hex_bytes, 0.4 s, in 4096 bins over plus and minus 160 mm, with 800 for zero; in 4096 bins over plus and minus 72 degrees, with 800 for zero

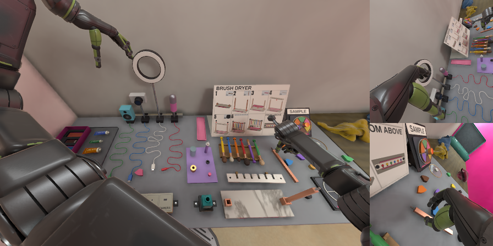R 517 581 349, 0 100 -5, 99 0 15, 25, tips 15 28 124, 23 68 125, 6 68 125, -10 40 66, -21 39 59. L -248 164 467, 1 100 0, -72 1 -69, 96, tips 15 12 123, 21 -106 124, 4 -106 125, -13 -107 122, -28 -104 102. Base. Head 29 46. Camera 638, 0 73 69, 100 0 0

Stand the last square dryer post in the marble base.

7E48208788007C07F3B828017A780B80081780080D81B80A80080082280380180C800800800800800800000800800800800800800800800800800800800800800800800800800800800
